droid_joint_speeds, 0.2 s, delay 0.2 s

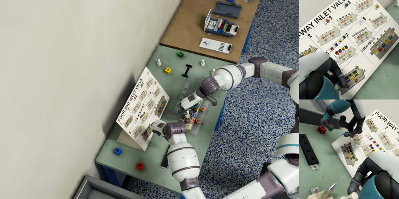R joints 66 38 -51 120 43 -77 26, 656 -37 117, 8 0 -100, 81 59 7, 2, tips 25 41 133, 27 71 135, 9 56 79. L joints 82 50 -64 110 53 -69 37, 737 167 133, 0 0 -100, -94 34 0, 27, tips 24 -25 133, 25 -92 135, 8 -54 93. Torso joints 503. Base. Camera 334 975 1772, 28 -50 -82, -91 -40 -7

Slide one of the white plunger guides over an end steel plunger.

[-0.01, 0.01, 0.00, 0.00, 0.00, 0.01, -0.01, 1.00, 0.000, 0.000, 0.000, 0.000, 0.000, 0.000, 0.000, 0.000, 0.000, 0.00, 0.00, 0.00, 0.00, 0.00, 0.00, 0.00, 0.76, 0.000, 0.000, 0.000, 0.000, 0.000, 0.000, 0.000, 0.000, 0.000, 0.000, 0.000, 0.000, 0.00]
